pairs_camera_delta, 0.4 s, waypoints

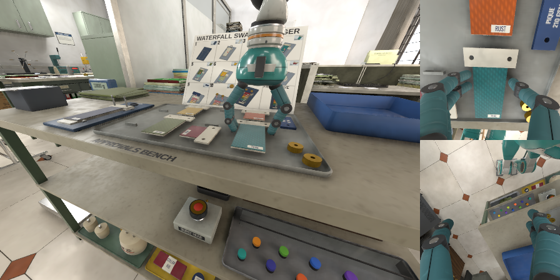R 308 -56 -150, 0 90 44, -74 -30 60, 126, tips 0 -75 146, 12 74 147, -12 74 147. L 96 -32 316, 0 89 45, 94 15 -31, 65, tips 0 42 145, 12 -41 147, -12 -40 147. Base. Camera 138, 0 -89 -45

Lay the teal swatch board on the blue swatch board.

R: position x=+0 y=+0 z=+0 index index_x=+0 index_y=+0 index_z=+0 | L: position x=+0 y=+2 z=+2 rotation rx=+0.1 ry=+0.0 rz=+0.0 grip=-9 thumb thumb_x=+0 thumb_y=-5 thumb_z=+0 index index_x=+0 index_y=+5 index_z=+0 middle middle_x=+0 middle_y=+5 middle_z=+0
